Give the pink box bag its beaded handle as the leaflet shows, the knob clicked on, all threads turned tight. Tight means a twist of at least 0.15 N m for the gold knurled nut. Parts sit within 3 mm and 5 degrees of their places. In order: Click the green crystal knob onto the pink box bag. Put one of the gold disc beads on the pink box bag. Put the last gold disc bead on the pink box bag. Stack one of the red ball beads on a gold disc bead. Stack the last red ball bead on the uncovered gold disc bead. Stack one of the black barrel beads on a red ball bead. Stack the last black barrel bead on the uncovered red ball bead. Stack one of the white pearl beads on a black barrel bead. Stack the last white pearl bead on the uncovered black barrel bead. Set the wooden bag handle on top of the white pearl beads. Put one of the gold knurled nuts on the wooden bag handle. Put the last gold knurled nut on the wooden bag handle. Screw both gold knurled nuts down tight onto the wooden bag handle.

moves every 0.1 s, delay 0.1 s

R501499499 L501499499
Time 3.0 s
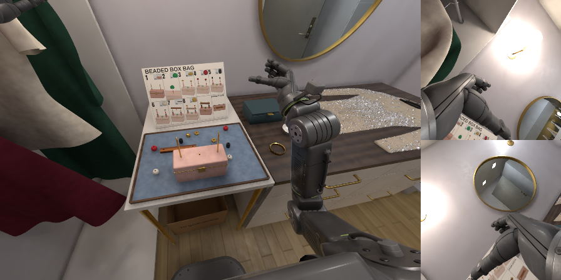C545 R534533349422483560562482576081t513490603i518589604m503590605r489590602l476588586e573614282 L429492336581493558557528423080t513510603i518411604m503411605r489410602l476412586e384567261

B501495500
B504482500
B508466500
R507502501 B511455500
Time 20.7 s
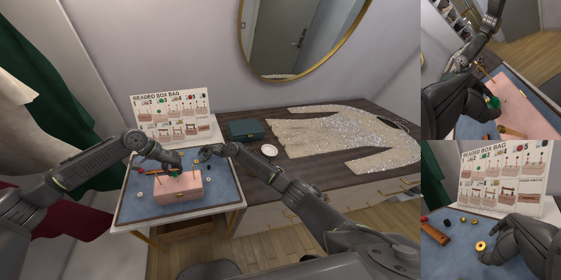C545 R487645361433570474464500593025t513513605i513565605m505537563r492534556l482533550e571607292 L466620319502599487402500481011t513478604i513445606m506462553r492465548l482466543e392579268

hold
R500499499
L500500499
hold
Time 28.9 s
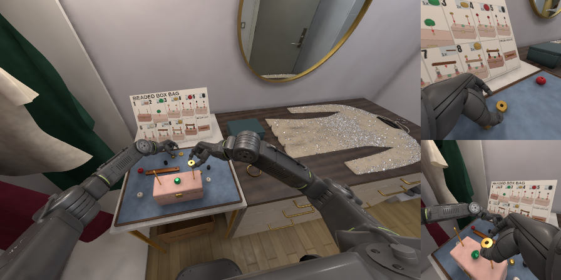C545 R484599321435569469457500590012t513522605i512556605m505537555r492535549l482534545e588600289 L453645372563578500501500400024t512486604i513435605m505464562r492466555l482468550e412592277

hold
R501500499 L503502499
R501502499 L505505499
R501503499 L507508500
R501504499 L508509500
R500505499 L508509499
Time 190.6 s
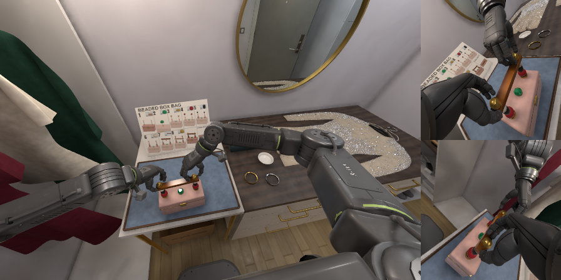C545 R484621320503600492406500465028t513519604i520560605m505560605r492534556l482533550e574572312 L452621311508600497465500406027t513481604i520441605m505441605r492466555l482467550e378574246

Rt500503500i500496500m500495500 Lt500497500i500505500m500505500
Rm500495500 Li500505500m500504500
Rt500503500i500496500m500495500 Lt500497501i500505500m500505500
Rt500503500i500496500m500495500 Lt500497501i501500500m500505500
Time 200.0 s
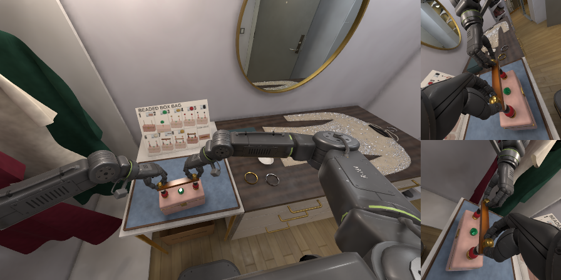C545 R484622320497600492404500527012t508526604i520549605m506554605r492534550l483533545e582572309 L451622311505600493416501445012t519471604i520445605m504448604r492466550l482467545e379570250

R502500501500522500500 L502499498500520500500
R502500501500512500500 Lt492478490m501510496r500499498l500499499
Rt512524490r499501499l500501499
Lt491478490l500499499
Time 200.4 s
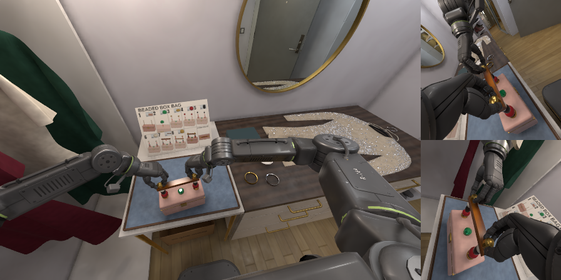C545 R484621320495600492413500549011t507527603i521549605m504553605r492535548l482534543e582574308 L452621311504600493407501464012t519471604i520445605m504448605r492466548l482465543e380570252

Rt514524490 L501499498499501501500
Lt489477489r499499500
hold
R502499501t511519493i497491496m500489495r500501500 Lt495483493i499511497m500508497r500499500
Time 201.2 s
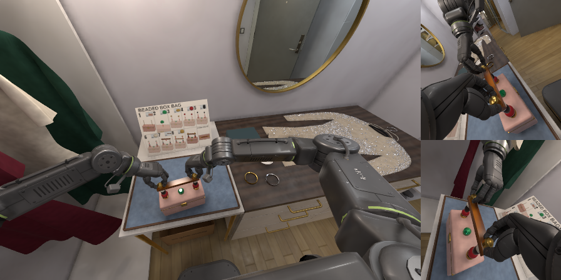C545 R484621320495600492411499546015t508525604i521552606m504554605r491535547l482535543e582573308 L452621311504600492408501461016t518474605i520443605m504447605r492465548l482465543e379570252

R502495501t500498500i499501500m500503500 L501495499t501502500i499498500m500497500
R502491500t501495499i500506499m500506500r500500501l500500501 L501491499t499507500i500495500m500494500r500500501l500501501
R501487500t503489500i500513499m501511500r500498502l500499503 L501487499t497514500i500490500m501489500
R501486498t503489500i498516498m501511500r500499505 L501486499t496512500m501490500r500501505l500502504
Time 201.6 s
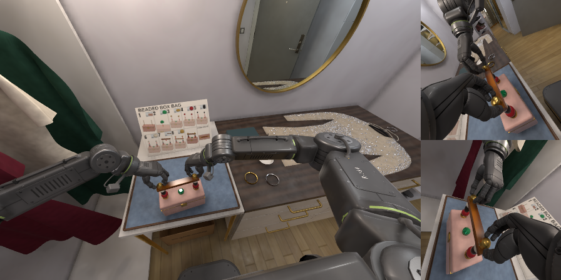C545 R484619321496600492411500545028t509520604i521559605m504561605r491534548l482534544e582572308 L452619310504600492408500460029t517481605i520437606m504440605r492466548l482465543e379569251

R501487498t503492501i499509500m501506500l500499504 L501487499t496507500i500496500m501493500r500501504l500501503
R501490499r500500503 L501490499l501502503
Ri500499501r500500502l500500502 Lt498501500r500500502l501500504
Rt501500500r500500502 Lr499499503
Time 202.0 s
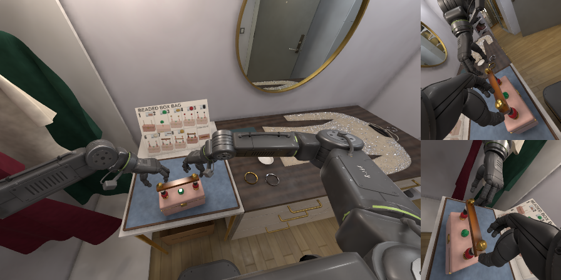C545 R484615321496600492411500545043t512512605i520568605m505567605r492534553l481533548e582570309 L452615311504600492408500460042t514488605i520433606m505433605r492467553l482468548e379568251

Rl500500501 Ll500500502
Rr500500502 Lr500500502
Rl501500501
Rt500497500i500502500m500502500 L500498499500499500500t500503500i500497500m500497500
R501498499i500503500m500503500 L500493500500498500500
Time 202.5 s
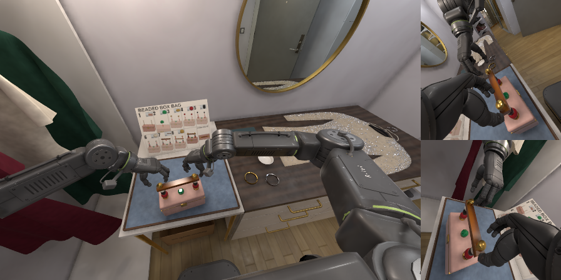C545 R484615321496600492411500545043t512511605i520567606m505568605r492534555l482533549e582570309 L452615311504600492408500460043t513489605i520433606m505433605r492466555l482467550e379568251

R501495499l500500501 L499487501499495499500
R502491500500501501500m500501500 L498482502498491497500e497489498
R502488501499501501500l500499501e502491501 L498479502497486495500e495490494
R504484501497502502500 L497480502497482494500
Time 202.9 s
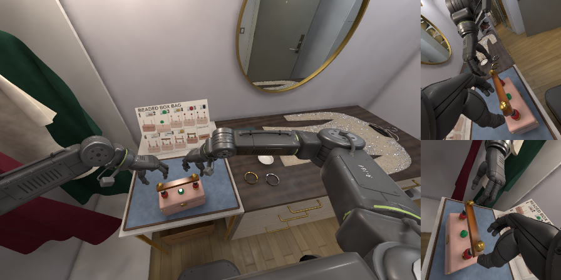C545 R485613321496600492411500546048t512509605i520570606m505570605r492534556l482533550e583569309 L451610311507599491412502452048t513491605i520430606m505431605r492466555l482467550e378565250

R505481502496503503500 L497482501497480494500
R506480502495505504500 L497485501497479494500
R507480502494505505500 L498486501496478493500
R507482502493506505500 L498487501496478493500
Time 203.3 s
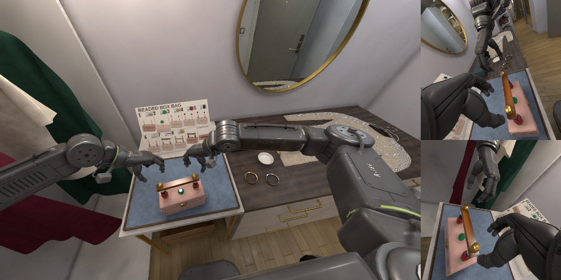C545 R486607322491599487413499550048t512509605i520570606m505570605r492534556l482533550e586566308 L450605312517598490427506432048t513491605i520430606m505431605r492466555l482467550e376563246

R507483502493506505500 L498488500496479493500
R507486501493506505500 L497489500497479494500
R507486501493506505500 L498490500497479493500
R507488500493506505500 L498490500497479493500
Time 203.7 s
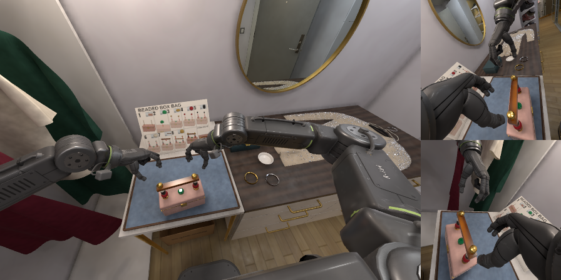C545 R488601323484597479417498556048t512509605i520570606m505570605r492534556l482533550e589565307 L449601313527596492447508415048t513491605i520430606m505431605r492466555l482467550e374562242

R507488501493506505500 L498491499496479493500
R507489500493506506500 L498491499496479494500
R507489501493506506500 L498491499496479494500
R507490500493506505500 L498491499497479493500
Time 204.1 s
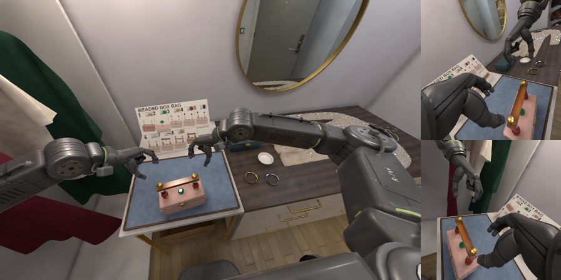C545 R490597323476593473422498562048t512509605i520570606m505570605r492534556l482533550e592564305 L449598313537593495470507405048t513491605i520430606m505431605r492466555l482467550e373561239

R507490500493506505500 L498492499497478493500
R506492500493505505500 L498493498497478493500
R505492500494505505500 L499492499496479493500
R505494500495504504500 L499492499497480494500
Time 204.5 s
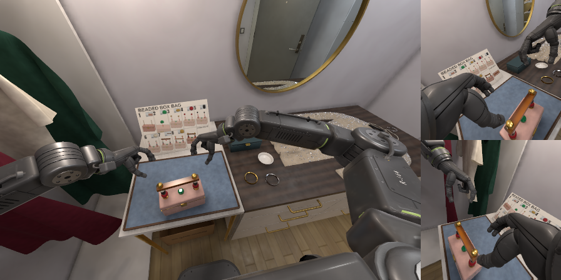C545 R492594323469589467426499567048t512509605i520570606m505570605r492534556l482533550e595564303 L448595313545589502496504400048t513491605i520430606m505431605r492466555l482467550e373561236

R504495499496503502500 L499493499497482495500
R503497499497502502500 L499495499498485496500
R502497499 L499496499498489496500e500498501
R501498499499501501500 L500498499499493497500e500498501
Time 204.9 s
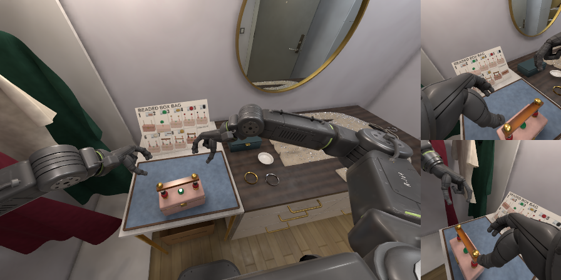C545 R492593323465587464428500570048t512509605i520570606m505570605r492534556l482533550e597565302 L448593313549587508515501401048t513491605i520430606m505431605r492466555l482467550e373561236

hold
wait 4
L500499498
L500500498
hold
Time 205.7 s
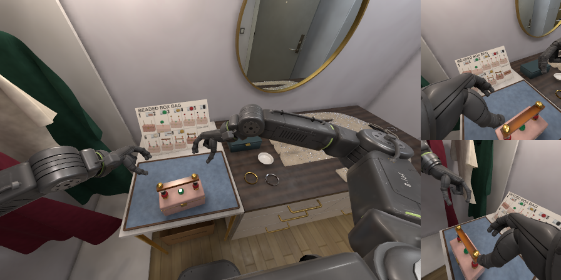C545 R492593323465587464428500570048t512509605i520570606m505570605r492534556l482533550e597565302 L448593313550586510518500402048t513491605i520430606m505431605r492466555l482467550e373560236

hold
hold
hold
hold
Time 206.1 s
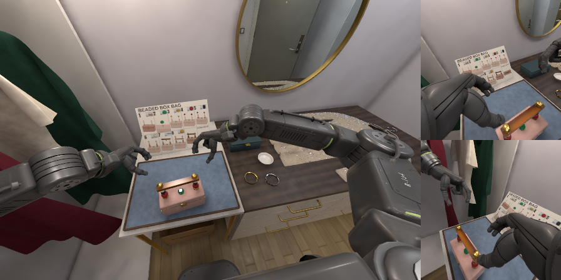C545 R492593323465587464428500570048t512509605i520570606m505570605r492534556l482533550e597565302 L447593313550586510518500402048t513491605i520430606m505431605r492466555l482467550e373560236

hold
hold
hold
hold
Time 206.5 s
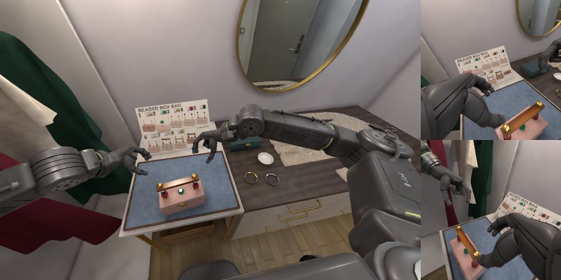C545 R492593323465587464428500570048t512509605i520570606m505570605r492534556l482533550e597565302 L447593313550586510518500402048t513491605i520430606m505431605r492466555l482467550e373560236

done
